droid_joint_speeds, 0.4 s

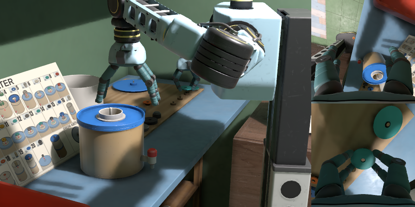R joints 92 113 -115 80 -86 67 -49, 206 -678 47, 0 1 -100, -97 -26 0, 40, tips 19 -28 131, 19 28 131, -19 28 131, -19 -28 131. L joints 135 81 -112 132 -69 102 49, 330 282 297, 0 0 -100, 100 -5 0, 112, tips 18 66 131, 19 -66 131, -19 -66 131, -19 66 131. Torso joints 774. Base. Camera 182 1366 640, 7 -95 -31, -100 -8 1

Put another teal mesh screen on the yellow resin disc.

[-0.07, 0.13, 0.22, 0.91, -0.27, 0.18, 0.81, 0.77, 0.000, 0.000, 0.000, 0.000, 0.000, 0.000, 0.000, 0.000, 0.000, 0.000, 0.000, 0.000, 0.00, 0.00, 0.00, 0.00, 0.00, 0.00, 0.00, 0.00, 0.000, 0.000, 0.000, 0.000, 0.000, 0.000, 0.000, 0.000, 0.000, 0.000, 0.000, 0.000, 0.001, 0.000, 0.000, 0.000]
